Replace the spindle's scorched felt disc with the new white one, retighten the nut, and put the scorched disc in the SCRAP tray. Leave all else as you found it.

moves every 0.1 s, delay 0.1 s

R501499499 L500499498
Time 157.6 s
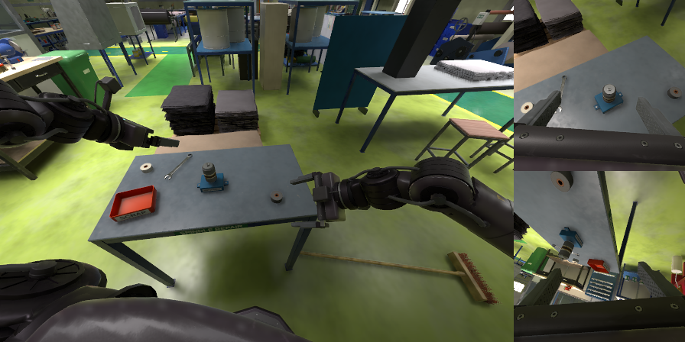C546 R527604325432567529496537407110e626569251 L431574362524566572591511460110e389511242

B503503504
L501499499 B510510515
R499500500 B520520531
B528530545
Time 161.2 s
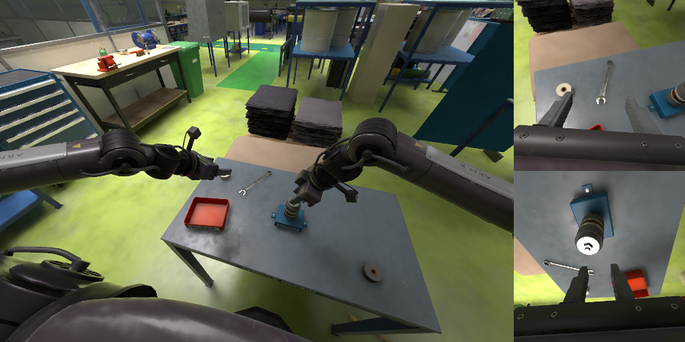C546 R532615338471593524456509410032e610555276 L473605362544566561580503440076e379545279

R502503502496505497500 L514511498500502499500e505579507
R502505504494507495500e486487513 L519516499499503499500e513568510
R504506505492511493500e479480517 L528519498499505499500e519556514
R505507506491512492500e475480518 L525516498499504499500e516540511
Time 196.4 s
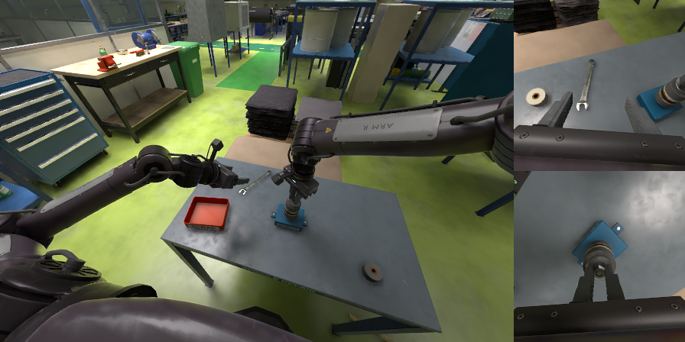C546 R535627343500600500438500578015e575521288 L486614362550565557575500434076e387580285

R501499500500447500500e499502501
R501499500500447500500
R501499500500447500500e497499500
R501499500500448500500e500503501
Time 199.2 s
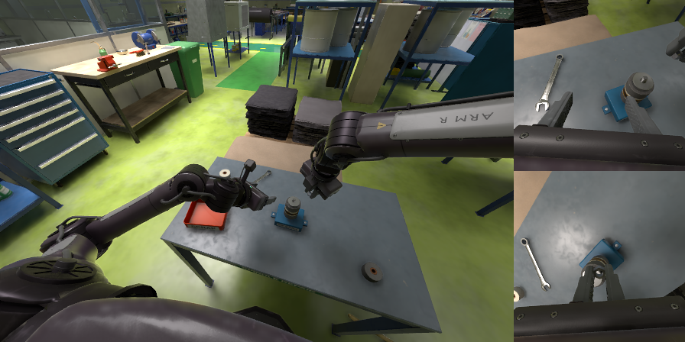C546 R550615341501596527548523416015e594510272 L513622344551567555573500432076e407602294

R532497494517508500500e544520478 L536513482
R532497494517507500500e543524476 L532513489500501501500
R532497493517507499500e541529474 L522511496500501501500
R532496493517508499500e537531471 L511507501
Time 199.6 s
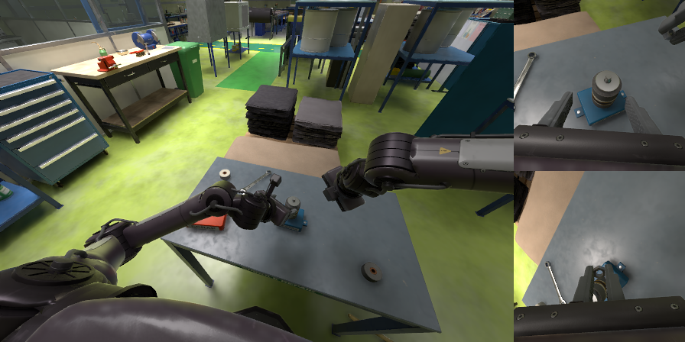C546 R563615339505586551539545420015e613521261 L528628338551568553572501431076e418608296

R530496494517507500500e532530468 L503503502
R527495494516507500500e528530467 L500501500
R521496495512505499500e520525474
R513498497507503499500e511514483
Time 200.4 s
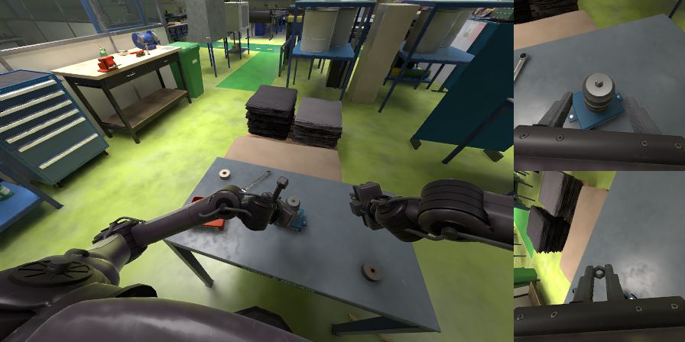C546 R579613336514568572529566431015e626534245 L530629339551568553572500430076e418607297

L500499499
L502501501
L504505505
R499499499 L508508509
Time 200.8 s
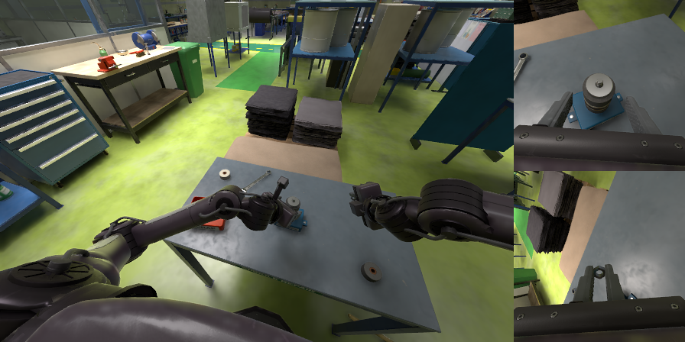C546 R579613336514568572529566431015e626534245 L531630339551568553572500430076e418607298

L510510511
L509509509
L506506506
L502502503
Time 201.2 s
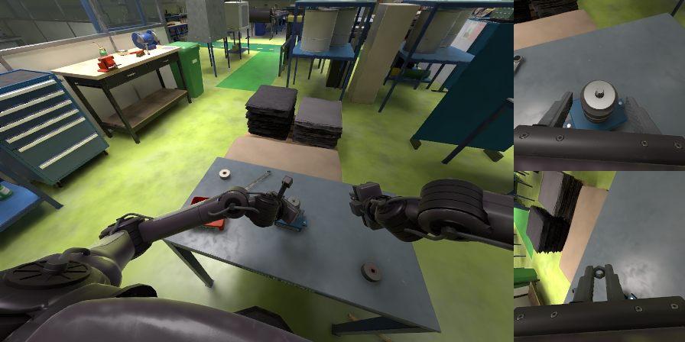C546 R579613336514569571529566431015e626534245 L535634344551568553572500430076e421607300

hold
hold
L499499499500500500471
hold
hold
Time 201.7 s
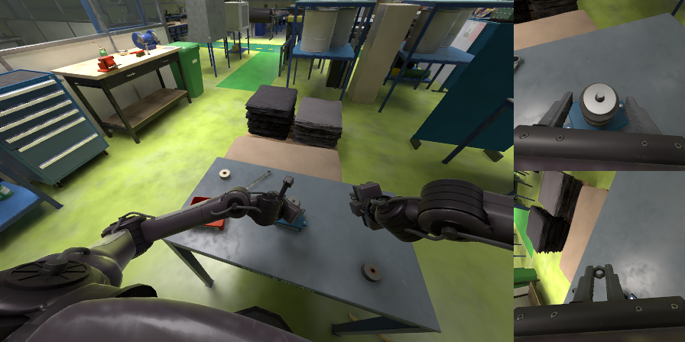C546 R579613336514569572529566431015e626534245 L535634344551568553572500430076e421607300

hold
hold
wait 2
L500500499500500500492
hold
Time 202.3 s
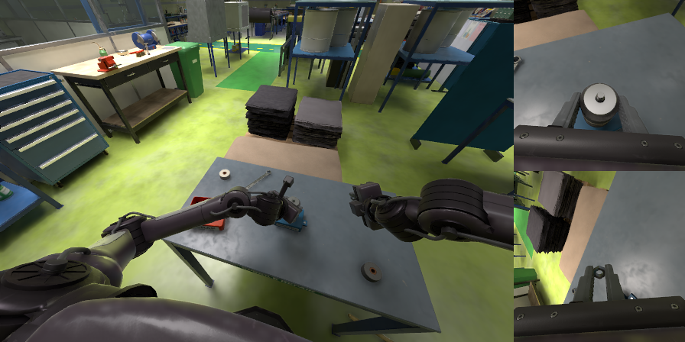C546 R579613336514569572529566431015e626534245 L535635344551568553572501430053e421607300

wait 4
L499496499
L499491499
L500485499e509507498
L500482499
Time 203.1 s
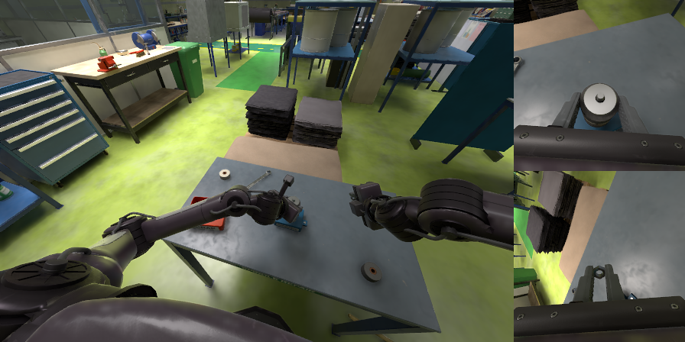C546 R579613336514569571529566431015e626534245 L535632344551568553572500430053e423608299

L499481499
L499480499
L500481499
L499481499
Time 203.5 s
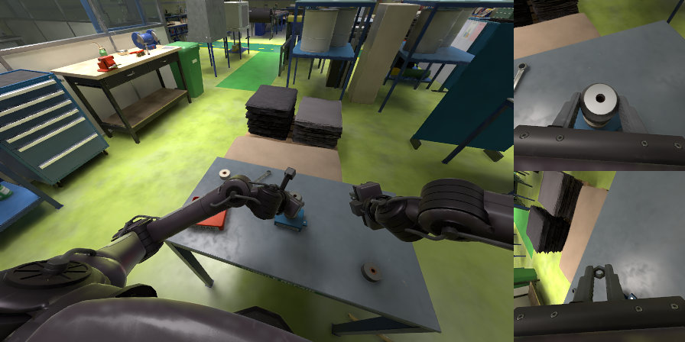C546 R579613336514569572529566431015e626534245 L535624344551568553572500430053e429611299

L494483498500499500500
L487486497500498500500
L477494494500497500500
L468502492500497500500
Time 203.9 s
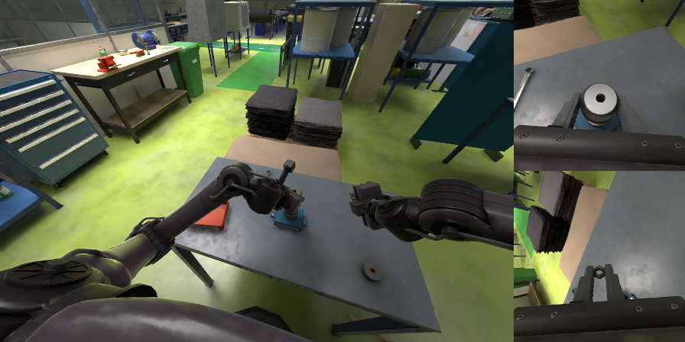C546 R579613336514569571529566431015e626534245 L532618343550568554573500432053e431612298

L463508491500497500500
L462512491500497500500e454493478
L466517492500497500500
L471522493500497500500
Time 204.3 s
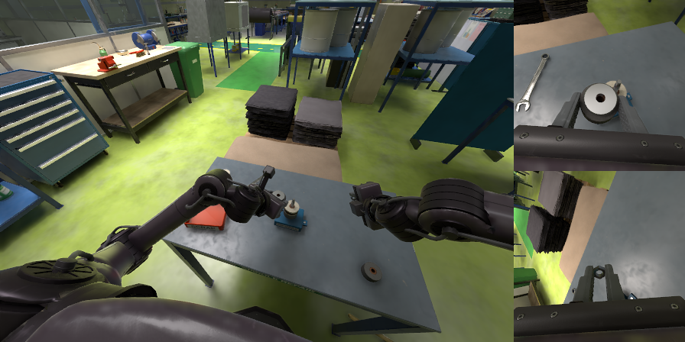C546 R579613336514569572529566431015e626534245 L516622340547568556576500435053e412609289

L478525494500497500500
L484526495500497499500
L489527497501497499500
L493527499501497500500
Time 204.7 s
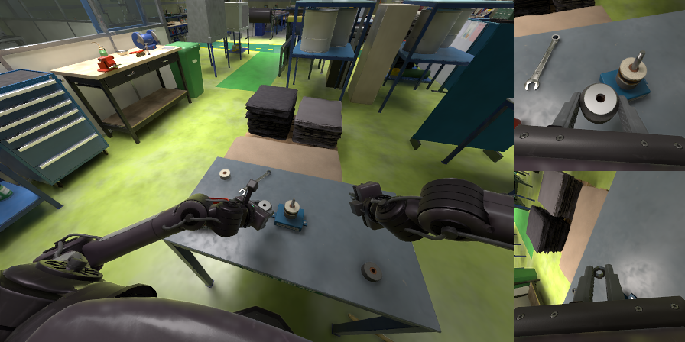C546 R579613336514569572529566431015e626534245 L508634338545568558579500439053e396599282

L494526499500497500500
L496527499500497499500
L496527499
L496526499501498500500
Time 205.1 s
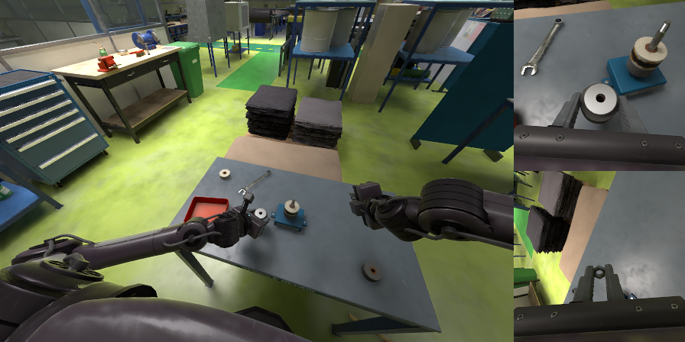C546 R579613336514569571529566431015e626534245 L505647337543568559581500442053e395599281

L497522499500498500500
L498518498500498500500
L499513498
L499509499
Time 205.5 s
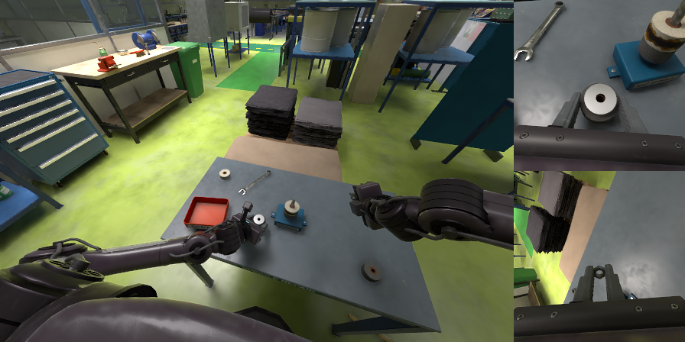C546 R579613336514569571529566431015e626534245 L504656337541568561583500444053e397601279

L499507499
L500506499
hold
hold
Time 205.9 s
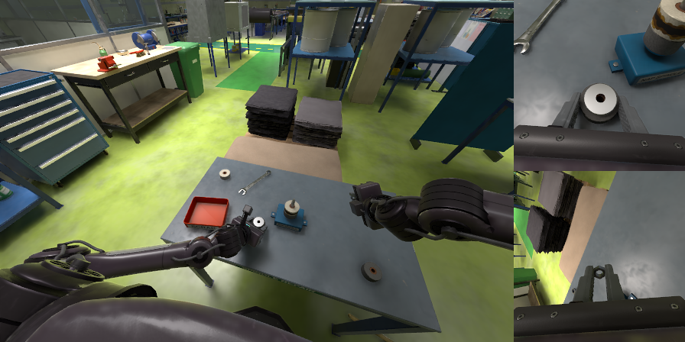C546 R579613336514569572529566431015e626534246 L504659338541568561583500444053e397602279

hold
L500499499500500500500
hold
hold
hold
L500500499500500500519
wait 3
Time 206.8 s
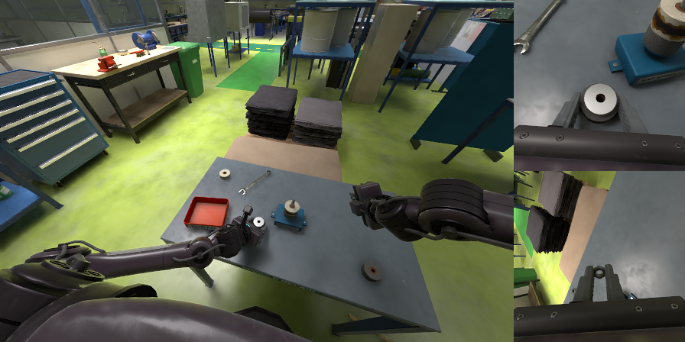C546 R579613336514569572529566431015e626534246 L504659338541568561583500444053e397602279

hold
hold
L499497499
L499494497
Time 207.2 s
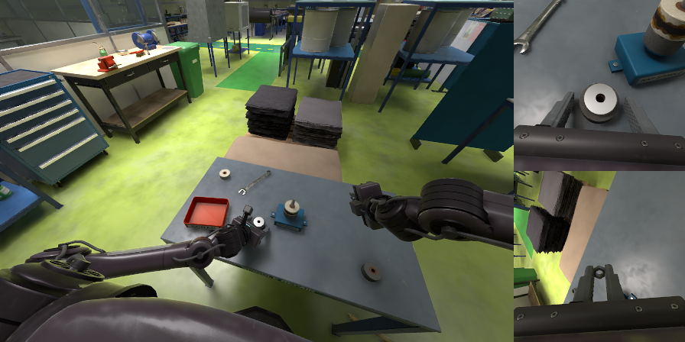C546 R579613336514569571529566431015e626534245 L504659338541568561583500444072e397602279

L498488495500501500500
L498478493500503500500
L502469493500503500500
L512465493500504500500
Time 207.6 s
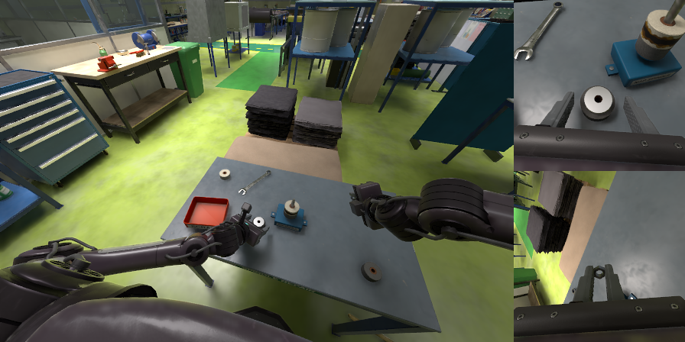C546 R579613336514569572529566431015e626534246 L504650335543568560581500441072e394598280

L523466494500504500500
L532469497500504500500
L538473500500504500500
L539479503500504500500
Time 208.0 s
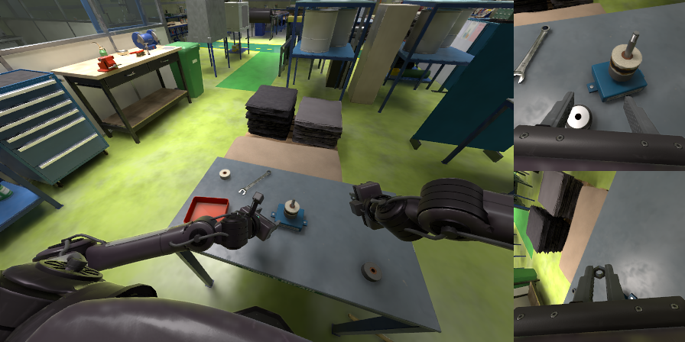C546 R579613336514569571529566431015e626534246 L517636334546568557577500437072e404606284

L536488507499504500500
L529500512499504500500
L522509515500504500500
L517512515500503500500
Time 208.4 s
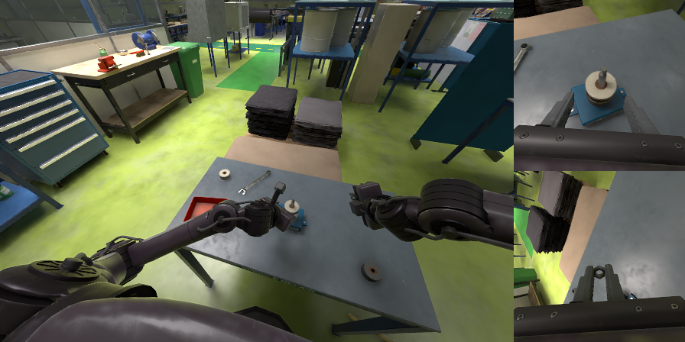C546 R579613336514569571529566431015e626534245 L530635340549568554573500432072e419614288

L513511513500502500500
L509508509
L505506505
hold
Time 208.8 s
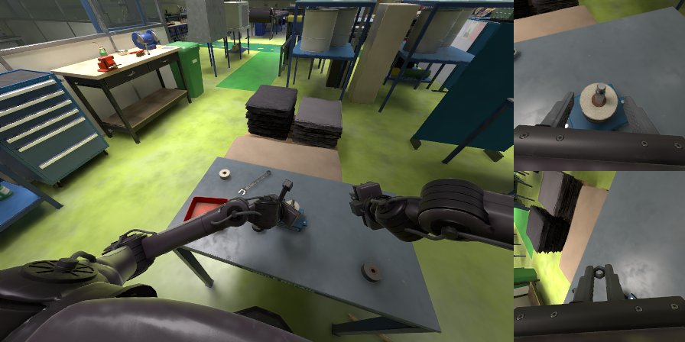C546 R579613336514569571529566431015e626534245 L535639344550569553572500431072e422614291

hold
L499499499500501500475
hold
hold
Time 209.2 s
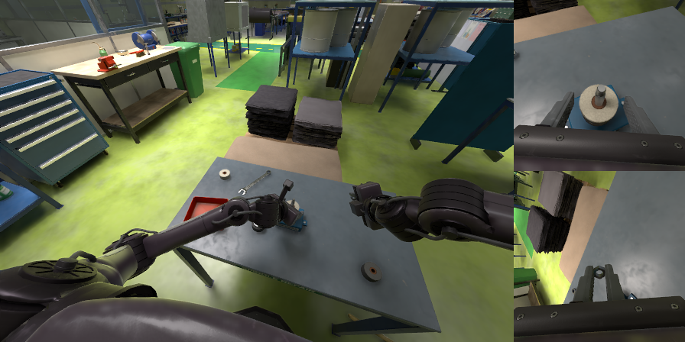C546 R579613336514569572529566431015e626534245 L535639345551569552572500430072e423614291

hold
hold
hold
hold
